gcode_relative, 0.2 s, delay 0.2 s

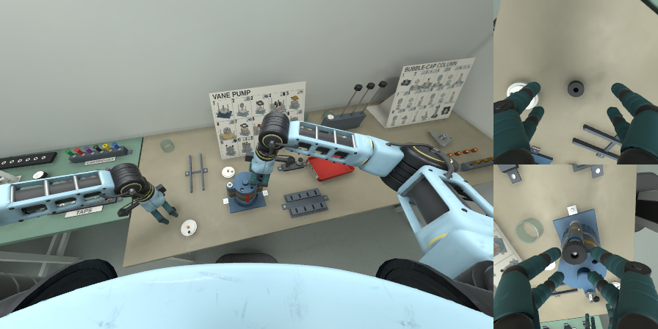R 399 -34 950, 1 13 -99, -100 5 -1, 36, tips 18 -26 131, 19 26 131, -19 24 131, -19 -24 130. L 321 308 849, 0 0 -100, 75 66 0, 89, tips 18 53 131, 19 -52 131, -19 -52 131, -19 52 132. Base. Head 0 57. Camera 123 1 1449, 54 0 -84, 0 -100 0

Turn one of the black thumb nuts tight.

T1 G91 G1 X-4.7 Y-5.9 Z0.1 A-0.1 B-0.1 C24.9 S35.3
